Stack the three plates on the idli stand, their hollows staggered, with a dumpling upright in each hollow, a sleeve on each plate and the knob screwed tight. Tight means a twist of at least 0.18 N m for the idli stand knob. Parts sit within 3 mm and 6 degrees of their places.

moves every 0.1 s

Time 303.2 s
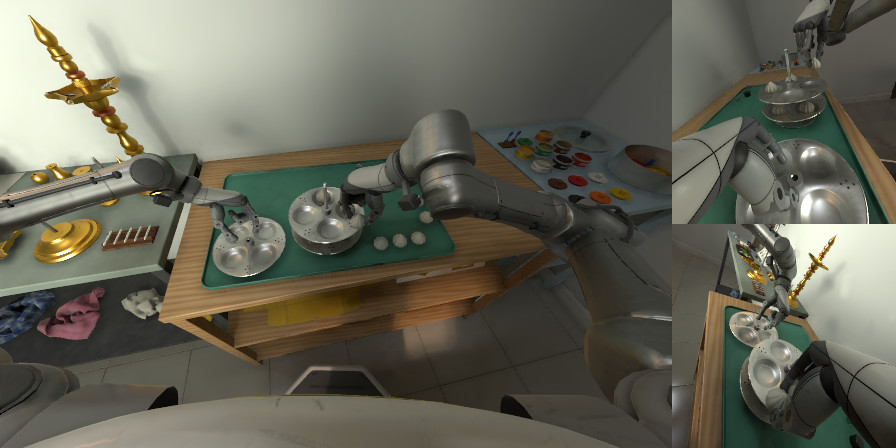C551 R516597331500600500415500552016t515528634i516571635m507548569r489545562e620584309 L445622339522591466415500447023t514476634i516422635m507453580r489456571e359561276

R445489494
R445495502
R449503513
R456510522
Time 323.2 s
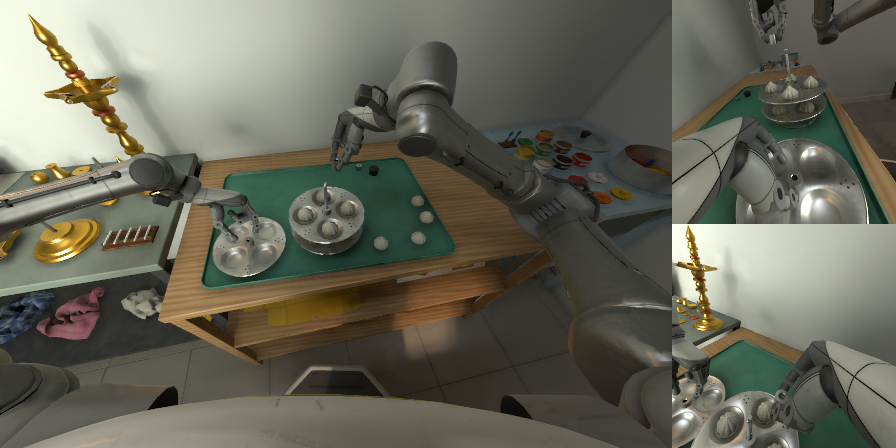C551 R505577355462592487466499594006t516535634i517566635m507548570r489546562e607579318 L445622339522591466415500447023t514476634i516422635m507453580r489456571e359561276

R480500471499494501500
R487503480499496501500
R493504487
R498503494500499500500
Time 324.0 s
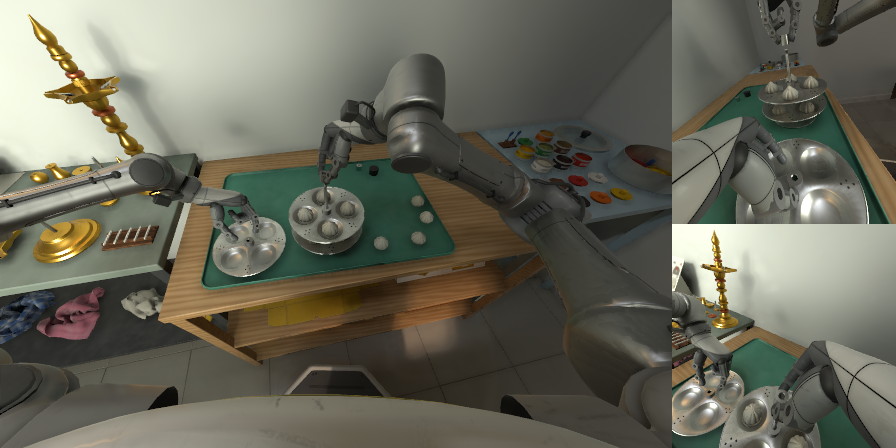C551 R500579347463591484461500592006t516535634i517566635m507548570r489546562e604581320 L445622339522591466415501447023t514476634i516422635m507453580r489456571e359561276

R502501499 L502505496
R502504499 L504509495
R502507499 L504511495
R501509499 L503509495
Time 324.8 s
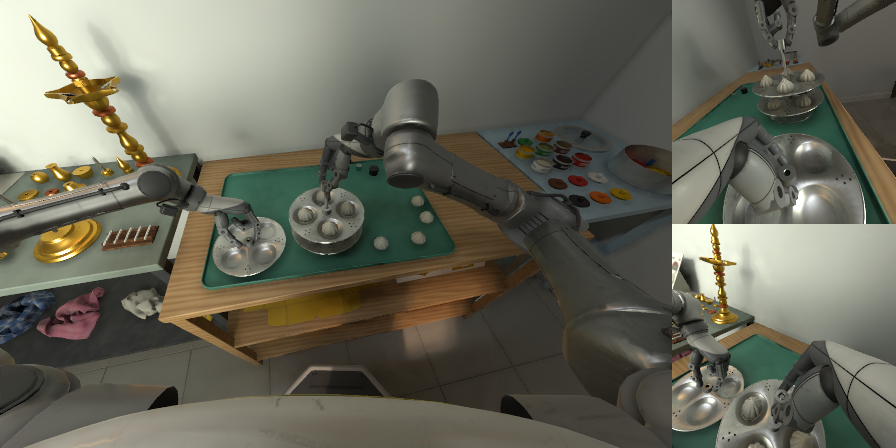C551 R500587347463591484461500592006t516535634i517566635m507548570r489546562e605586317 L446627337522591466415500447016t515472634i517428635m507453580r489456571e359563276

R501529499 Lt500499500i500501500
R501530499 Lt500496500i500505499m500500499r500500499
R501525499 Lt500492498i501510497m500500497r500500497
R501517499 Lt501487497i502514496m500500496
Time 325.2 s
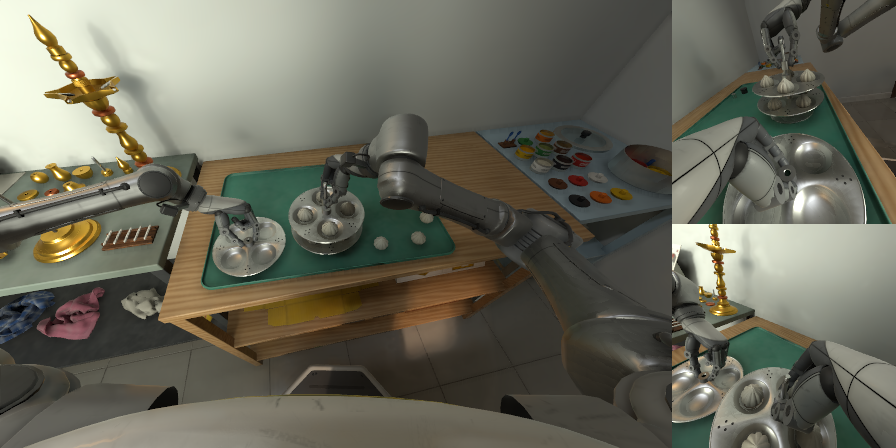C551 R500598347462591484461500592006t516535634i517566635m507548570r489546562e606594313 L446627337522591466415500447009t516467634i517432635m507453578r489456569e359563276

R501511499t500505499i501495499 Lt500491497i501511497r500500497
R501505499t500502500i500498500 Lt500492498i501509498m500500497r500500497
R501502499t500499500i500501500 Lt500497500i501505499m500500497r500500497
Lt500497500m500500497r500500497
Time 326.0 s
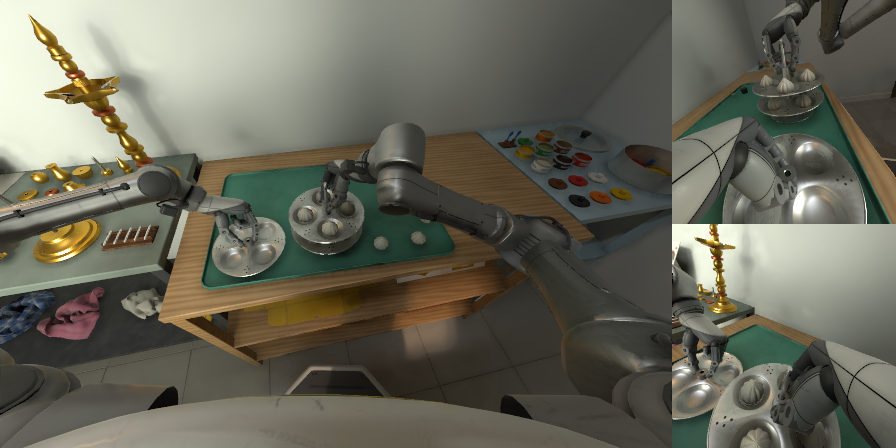C551 R500601347463591484461500592011t515532634i517569635m507548570r489546562e606596311 L446627337522591466415500447009t516468634i517433635m507453571r489455562e359563275

Rt499497500m500500502r500499503 Lt500495499i501505499m500499498
R501498499i499503500m500501504r500499505 L501499499t500496499i501504499r500499499
R504494500t500498500m500500505r500498507 L501495499t500496499m500499500r500499500
R508488502t500498500i500502500m499501504 L501490499m500500501r500500501
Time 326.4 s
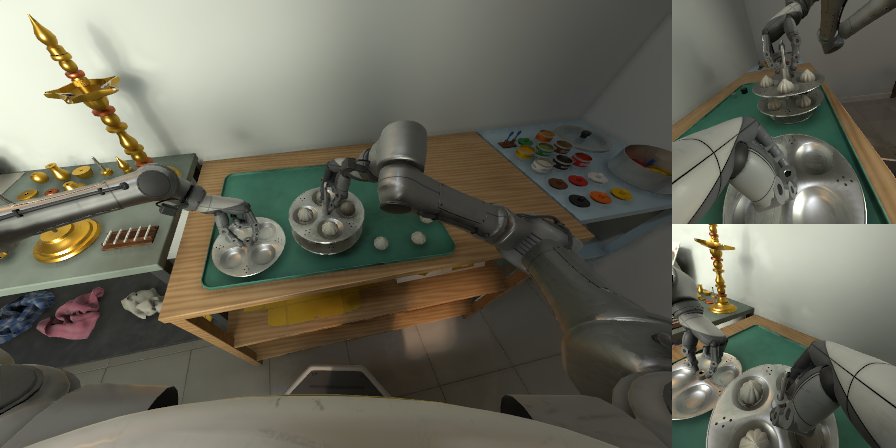C551 R501600348463591484461500592015t515529634i516573635m507548574r489544568e607596311 L446626337522591466415500447010t516468633i517432635m507452569r489454561e359563275

R519483507t499495500i500504500m499500502r500499504 L501480499t500495499i500505498
R531481512t499492500i500507500m500500502 L501470499t500495499
R543487517m500500502 L502458500t500494499i500506499
R550496520m500500502 L503452500t500495499i501505499r500500499
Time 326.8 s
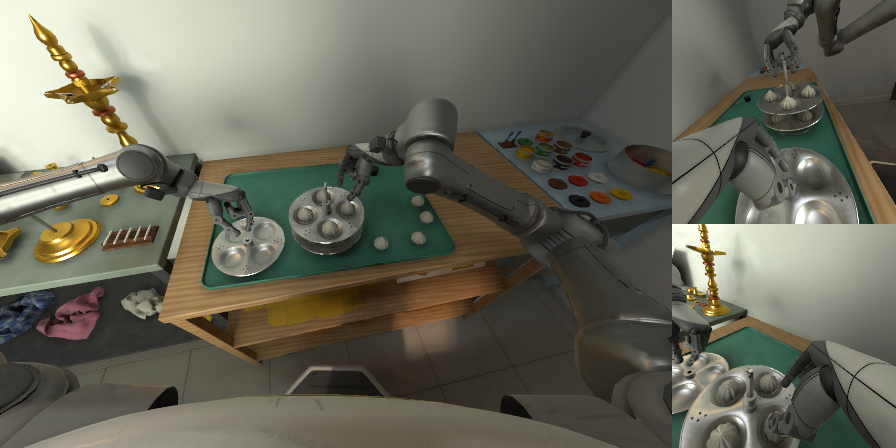C551 R514594353463591484461500592026t514522634i516580635m507548577r489544571e615590309 L446613337522592466415501447003t516463633i517437634m507452570r489454562e358557275

R552505521m500500502r500500501 L508448501499499500500t500495499i501505499m500499499r500499499
R552511521 L512447502t499503502i499496502m500501510r500502509e504479510
R551515521m500499502 L518448504t499504502i499495502
R541514517 L518459503500500500500t499505502i499495502
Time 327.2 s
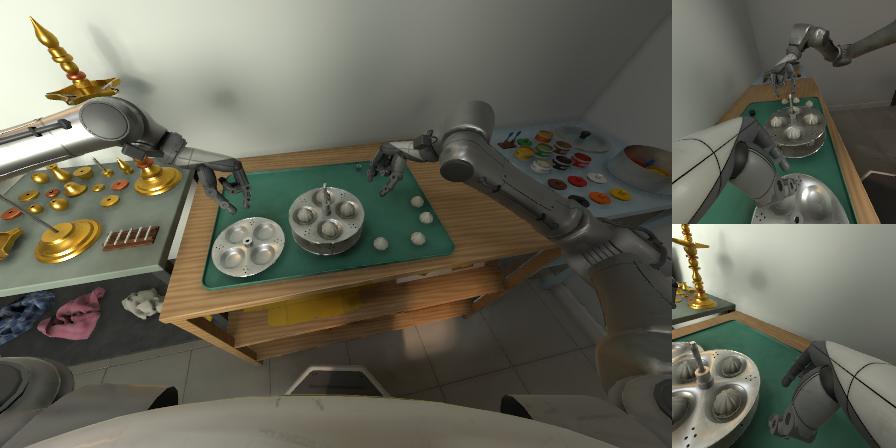C551 R535599363462591484461500592027t514521634i516580635m507548579r489544572e629588299 L451592338522591466416500446005t516465634i517435635m507453579r489457570e359549278

R522508508 L511479501t500500501i500499500
Rm500500501 Lt500499500r500500501
L499500499
hold
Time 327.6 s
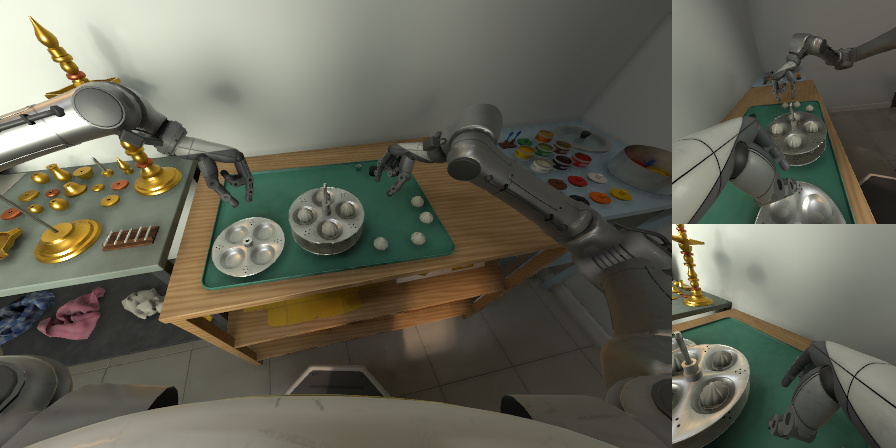C551 R538601364462591484461500592027t514521634i516580635m507547580r489544572e632588296 L453589339522591466416500446004t516464634i517434635m507453580r489457571e360548279

R500499499
L501499499
hold
hold
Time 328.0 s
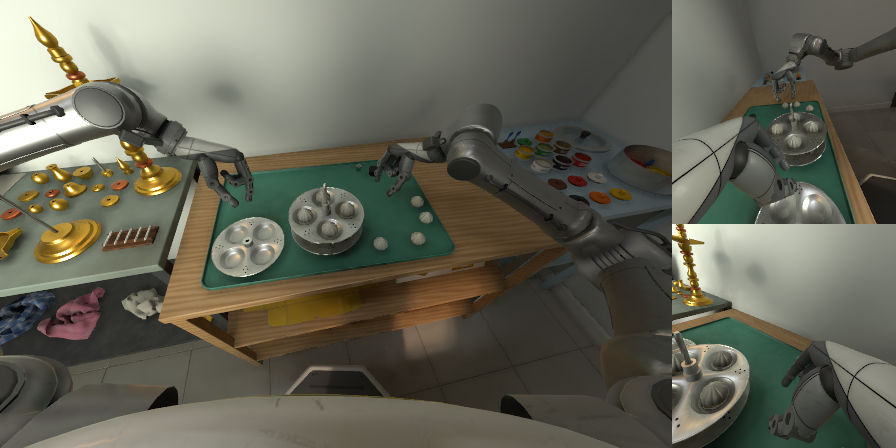C551 R538601364462591484461500592027t514521634i516580635m507547580r489544572e631588296 L453589339522591466416500446004t516464634i517434635m507453580r489457571e360548279

hold
hold
R502499499 L500499499
R507499501 L496500500
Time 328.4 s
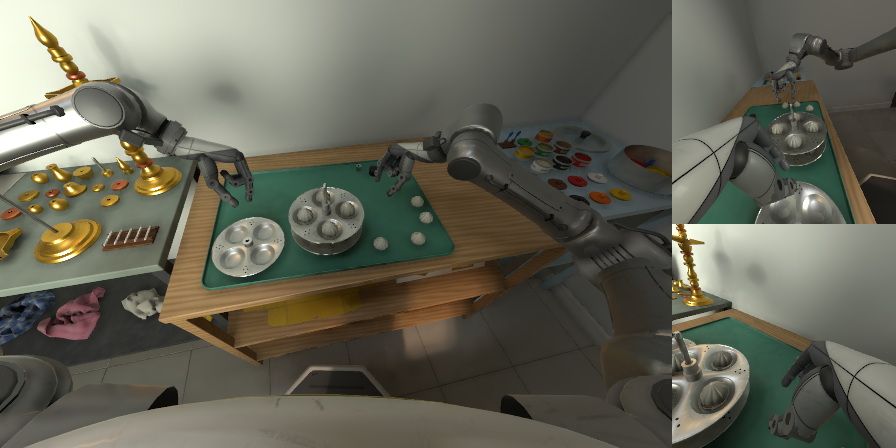C551 R538601364463591484461500592027t514521634i516580635m507547580r489544572e631588296 L452589339522591466416500446004t516464634i517434635m507453580r489457571e360548279

R514500505 L490503502t500502500i500498500
R526505510 L483511505t499506500i499495500
R537512514 L479520506500501500500t498509500i499491500
R545521517 L482532503t498510500i499490500
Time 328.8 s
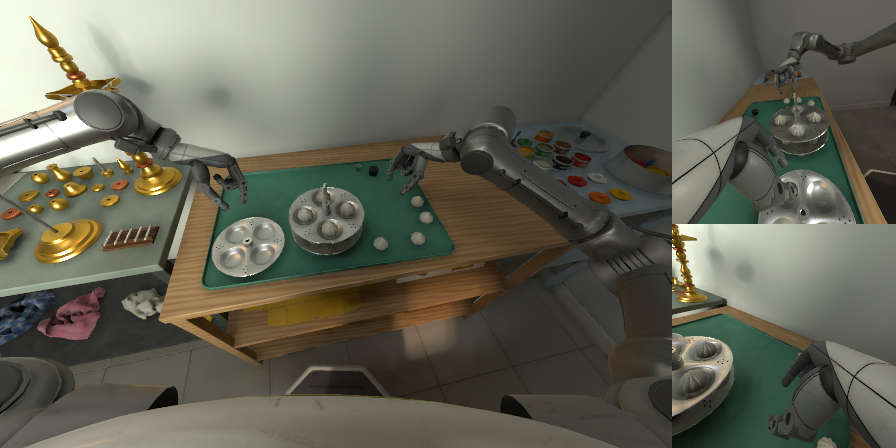C551 R550604369462591484461500592027t514521634i516580635m507547580r489544572e635587292 L445596341522591466415500447015t515471634i516428635m507453580r489457571e359549277

R547526519 L488542500
R545530518 L495547497500501501500i500496500
R542530517 L499545495500502501500
R536526515 L502537495501502500500
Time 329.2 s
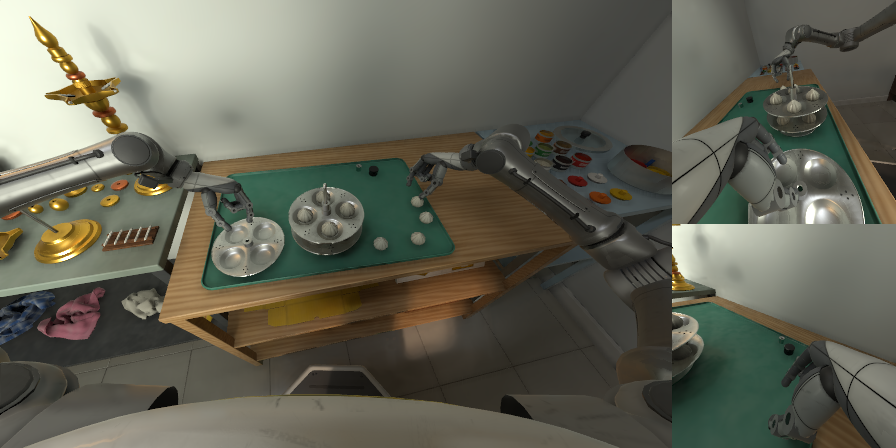C551 R568616376462591484461500592027t514521634i516580635m507547580r489544572e639588286 L443614340521591465414500449022t514476634i516422635m507453580r489457571e359557276

R530521512 L502529495
R520514508 L501519496e502508502
R512508505 L501512497
R505503502
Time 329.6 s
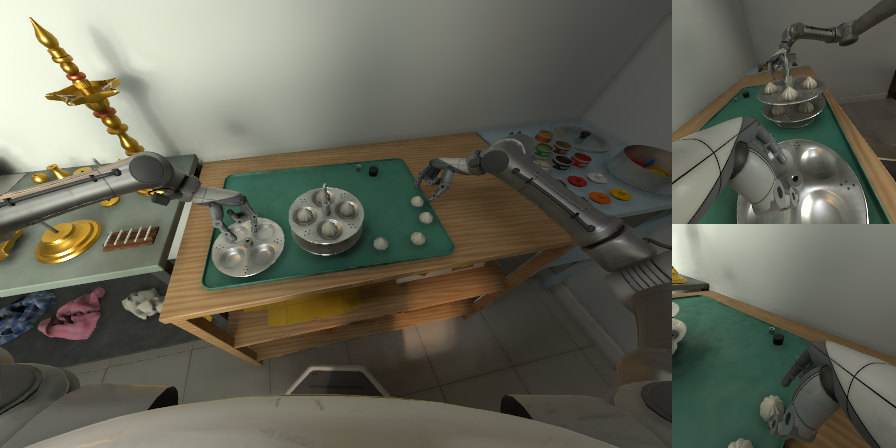C551 R575622380462591484461500592027t514521634i516580635m507547580r489544572e640589284 L444622339521591465414500449022t514476634i516422635m507453580r489457571e359562276

L500501499
hold
hold
hold
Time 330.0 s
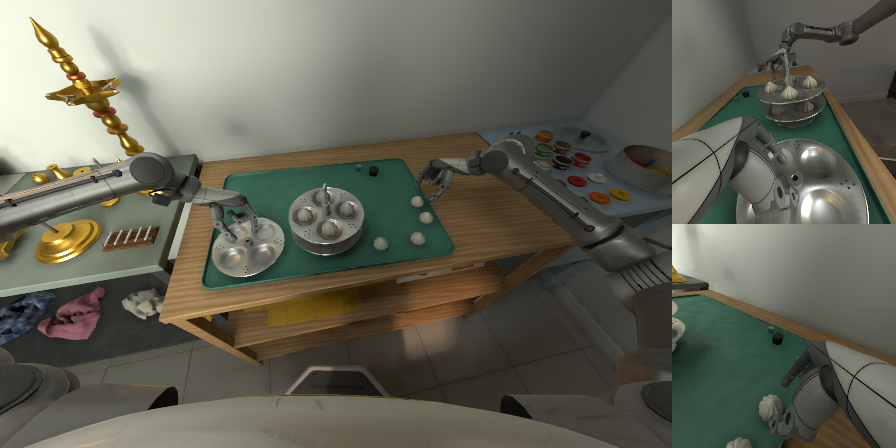C551 R575622380462591484461500592027t514521634i516580635m507547580r489544572e640589284 L444622339521591465414500449022t514476634i516422635m507453580r489457571e359562276

hold
hold
hold
hold
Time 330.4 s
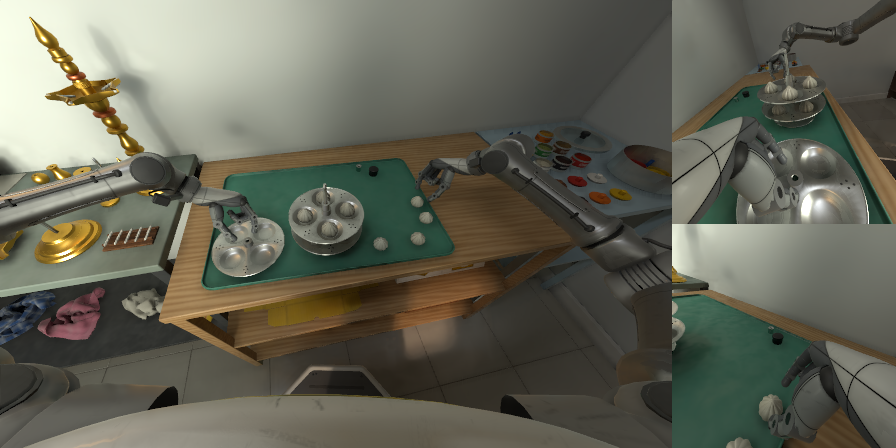C551 R575622380462591484461500592027t514521634i516580635m507547580r489544572e640589284 L444622339521591465414500449022t514476634i516422635m507453580r489457571e359562276

L500503497
L501506495
L502510494
L503511494
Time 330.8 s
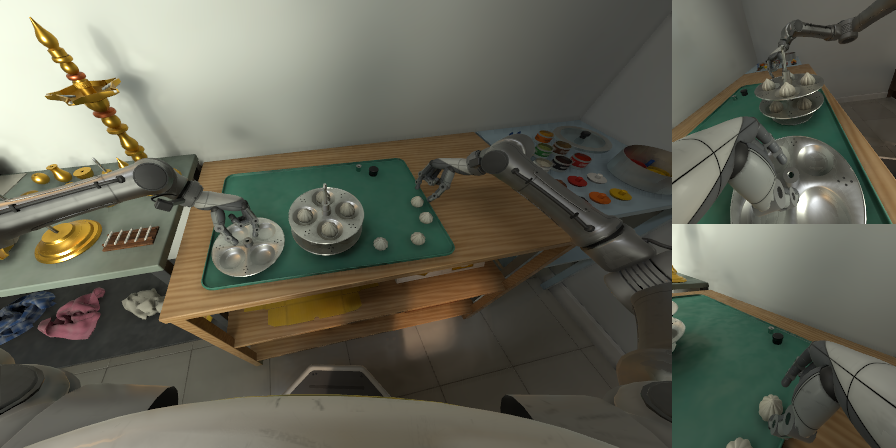C551 R575622380462591484461500592027t514521634i516580635m507547580r489544572e640589284 L444625338521591465414500449022t514476634i516422635m507453580r489457571e359563276

L503510495
L502506497
hold
hold
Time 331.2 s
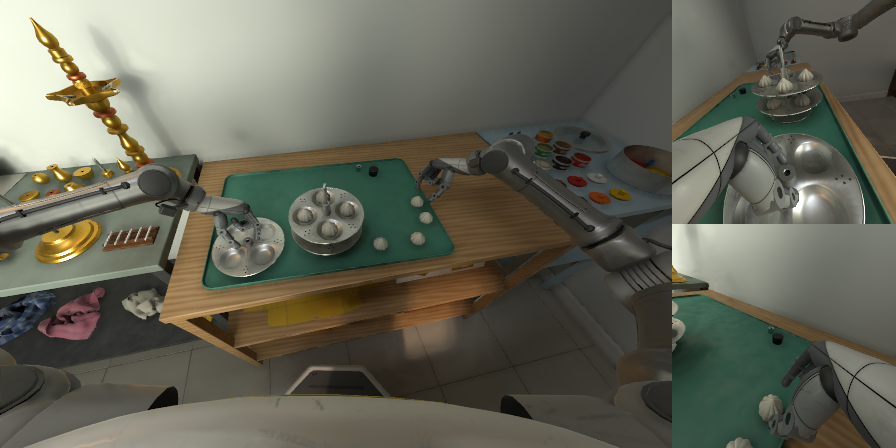C551 R575622380462591484461500592027t514521634i516580635m507547580r489544572e639589284 L445627337521591465414500449023t514476634i516422635m507453580r489457571e359564276

hold
Lt501495500i500503500
Lt501492500i500506500
Lt502488500i500509500
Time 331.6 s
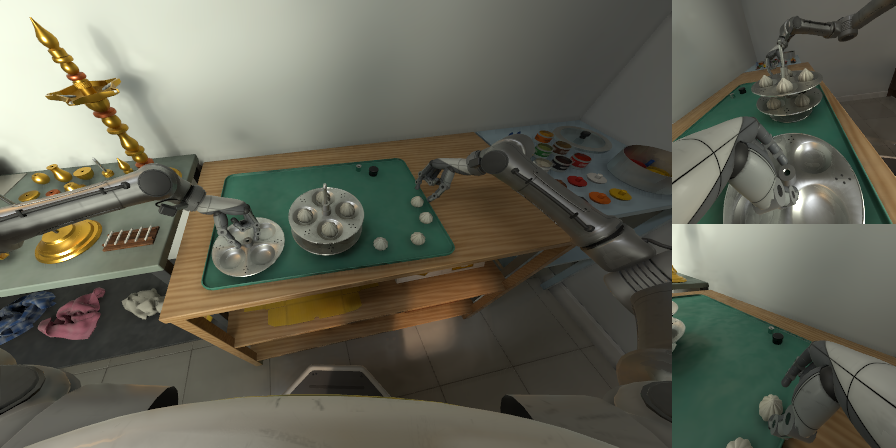C551 R575622380462591484461500592027t514521634i516580635m507547580r489544572e639589285 L445627337521591465414500449016t515472635i516426635m507453580r489457571e359564276

Lt501494500i500510500
Lt501495500i500505500
Lt500498499i500502499
Lt501492498i501507498m500500499r500500498
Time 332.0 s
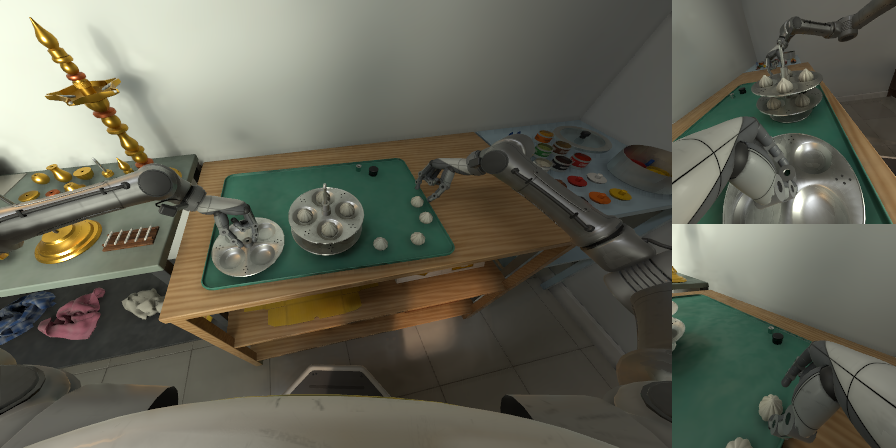C551 R575622380462591484461500592027t514521634i516580635m507547580r489544572e639589284 L445627337521591465414500449010t516467634i516431635m507453580r489457571e359564276

Lt501487496i502512496m500500496r500500497
Lt501487496i502513496r500500497
Lt501487496i502514496m500500496r500500497
Lt501487496m500500497r500500497
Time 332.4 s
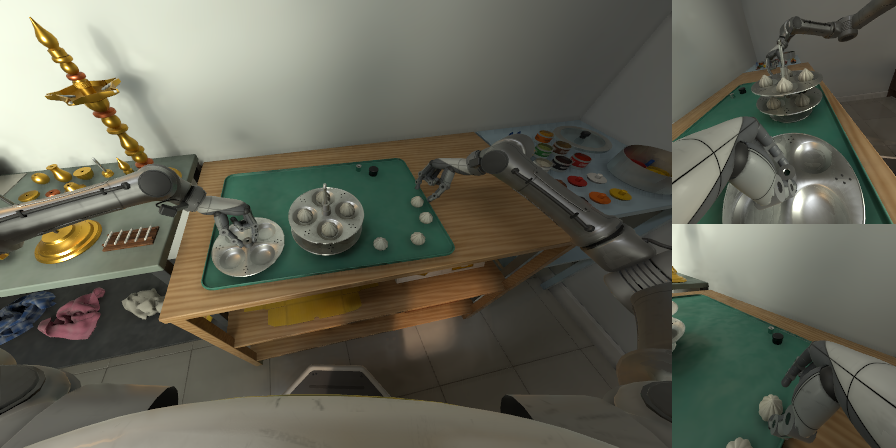C551 R575622380462591484461500592027t514521634i516580635m507547580r489544572e639589284 L445628337521591465414500449007t516466634i516432635m507453575r489456567e359564275

Lt501489497i502512497m500500497r500500497
Lt500494498i501507498m500500497r500500497
L500498499t500495499i501506499m500500497r500499497
L499494498t500495499m500500497
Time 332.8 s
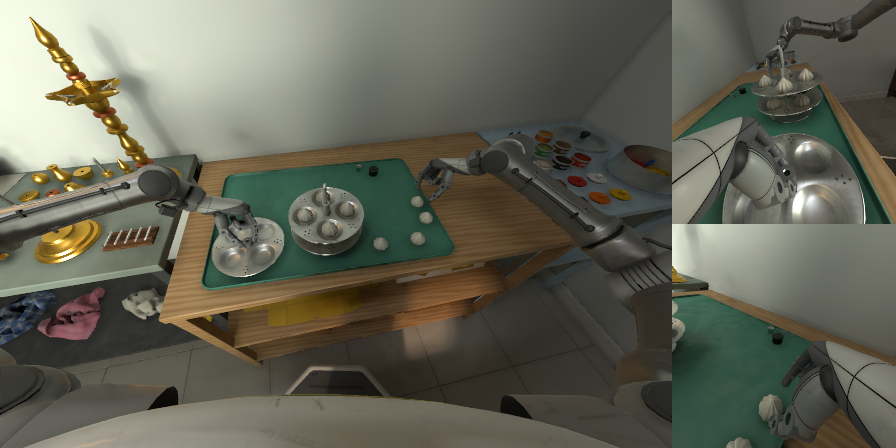C551 R575622380462591484461500592027t514521634i516580635m507547580r489544572e639589284 L445627337521591465414500449009t516467634i517431635m507453571r489456564e359564275

L499485498t500495499m500499498
L499475498t500494498r500499499
L501465498t501493498i501506498
L504456498t501493498
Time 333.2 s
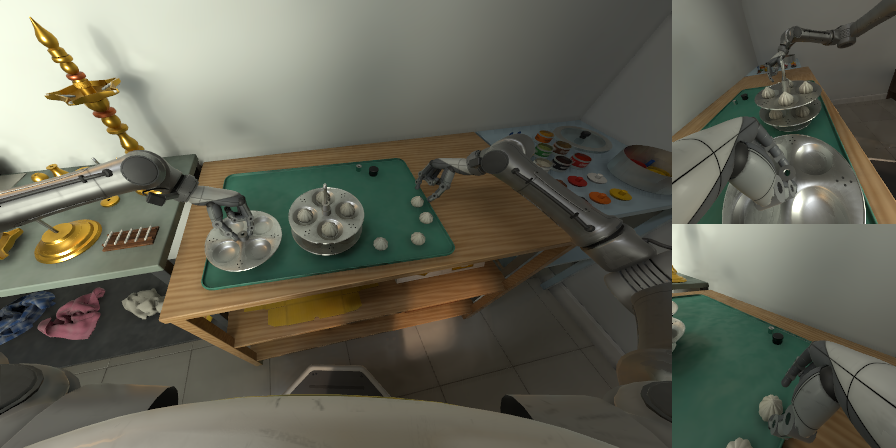C551 R575622380463591484461500592027t514521634i516580635m507547580r489544572e640589284 L445617336521592466414500449009t516467634i517432635m507452570r489455562e358559274

L507449501500499500500t501492498i501508497r500499499
L512447503t501490498i501509497m500500499
L517448504499499500500t501489497i501511497r500499499e506482516
L523450506t501487497i502512497m500499498r500500499
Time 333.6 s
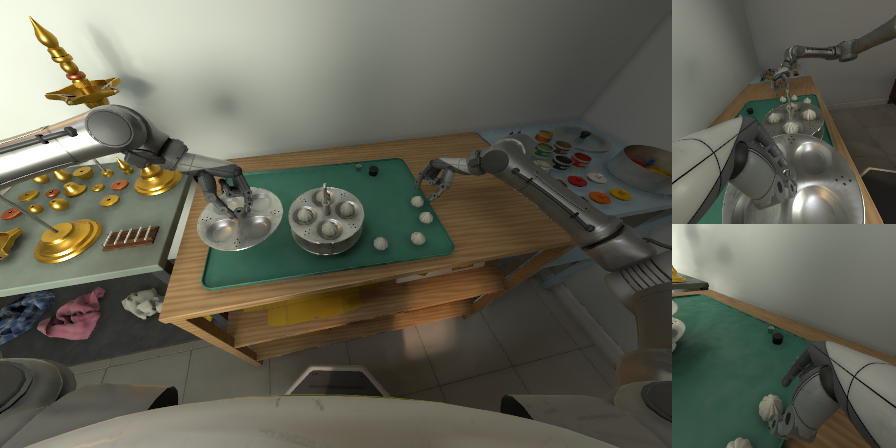C551 R575622380463591484461500592027t514521634i516580635m507547580r489544572e640589284 L450595338521591465415500448009t516466634i516432635m507452569r489454561e359551277

R501499499 L529453508500499500500t501486496i502513496
L534457509500499500500t501486496
L538462509t501487496
L543468509500499499500t501486496
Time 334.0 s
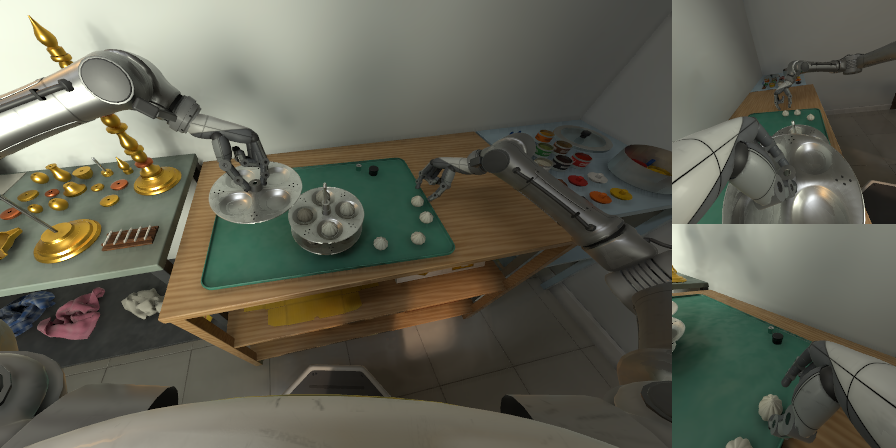C551 R575622380463591484461500592027t514521634i516580635m507547580r489544572e640589284 L464579342521592465415499447009t516466634i516432635m507451568r489454561e365547289

L547475509500498499500t501486496
L551481508t501486496
L551490506t501486496e531499537
L548498505501499500500t501486496e531503534
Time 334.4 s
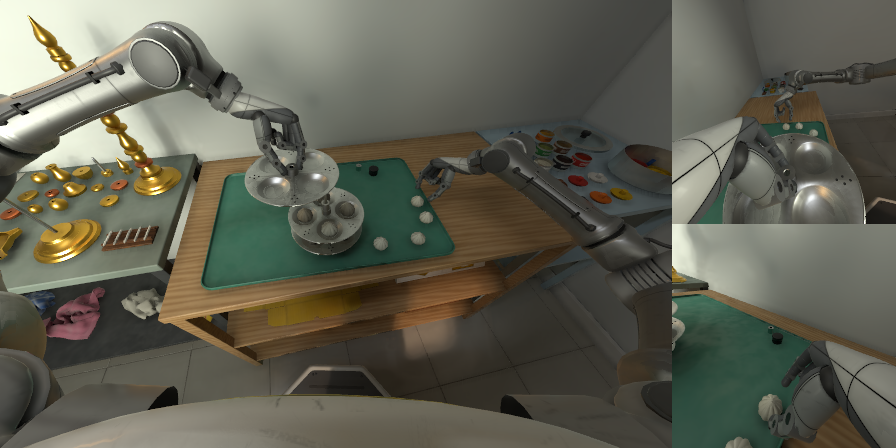C551 R575622380463591484461500592027t514521634i516580635m507547580r489544572e639589284 L485573345521591465416499446009t516466634i516432635m507451568r489454561e376547304

L541504504t501486496e528507528
L533508503501499499500t501486496e523508521
L523510501500499499500t501486496
L514507501t501486496
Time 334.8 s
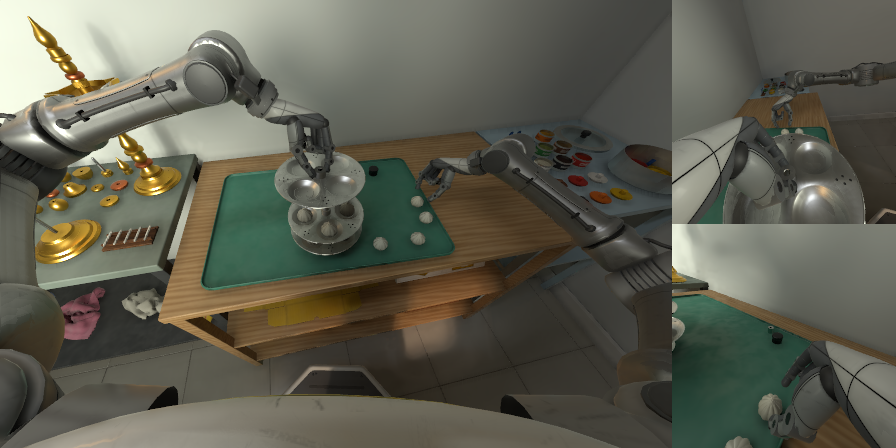C551 R575622380462591484461500592027t514521634i516580635m507547580r489544572e639589284 L497576347522591466417499445009t516466634i516432635m507451568r489454561e386549313

L507504500t501486496
Lt501486496
Lt501486496
Lt501486496
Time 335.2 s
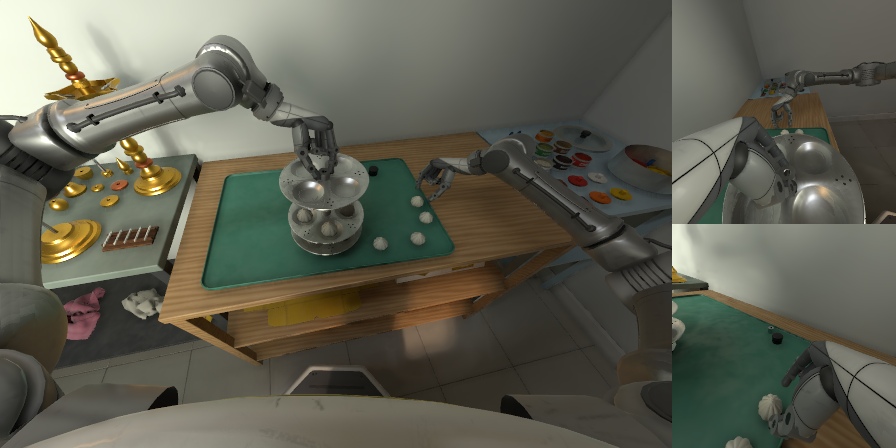C551 R575622380462591484461500592027t514521634i516580635m507547580r489544572e639589284 L499577347522591466417500444009t516466634i516432635m507451568r489454561e387550315

Lt501486496
Lt501486496
Lt501486496
Lt501486496
